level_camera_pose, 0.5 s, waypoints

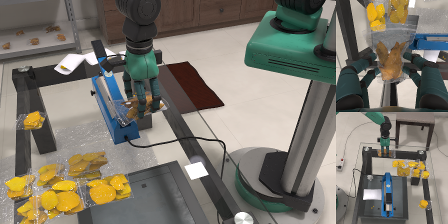R -71 477 640, -3 100 -1, -42 -1 91, 56, tips 18 -40 146, 18 32 146, -18 31 147, -18 -32 147. Camera 692, -1 62 78, 100 1 0
R482619410497600499458499591056t500500500i500500500m500500500r500500500

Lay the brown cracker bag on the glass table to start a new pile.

R506627393497600499458500591054t500501500i500499500m500498500r500503499
